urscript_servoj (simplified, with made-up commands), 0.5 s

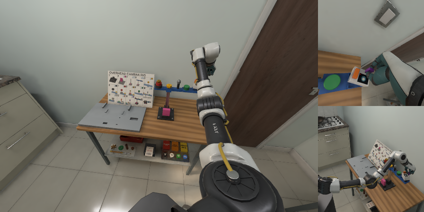R joints 65 57 55 6 -94 32, 409 -765 332, 0 0 -100, 25 -97 0, 0, tips 18 39 122, 16 58 123, 7 44 69, -9 40 61, -21 40 55. Torso joints 295. Base. Head -41 36. Camera 94 -64 645, 56 -53 -64, -66 -75 5
servoj([1.1416, 0.9879, 0.9583, 0.1117, -1.6359, 0.5566])
rq_move(255)
set_thumb([0.018, 0.039, 0.122])
set_index([0.016, 0.058, 0.123])
set_middle([0.007, 0.044, 0.069])
set_ring([-0.009, 0.040, 0.061])
set_little([-0.021, 0.040, 0.055])
set_torso([0.295])
set_base([0.000, 0.000, 0.0000])
set_head([-0.7168, 0.6289])

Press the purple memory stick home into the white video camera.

servoj([1.2218, 0.9666, 0.9189, 0.0514, -1.6445, 0.5166])
set_thumb([0.016, 0.038, 0.123])
set_index([0.016, 0.059, 0.125])
set_middle([0.007, 0.045, 0.065])
set_ring([-0.010, 0.041, 0.057])
set_little([-0.021, 0.042, 0.053])
set_head([-0.7152, 0.6292])
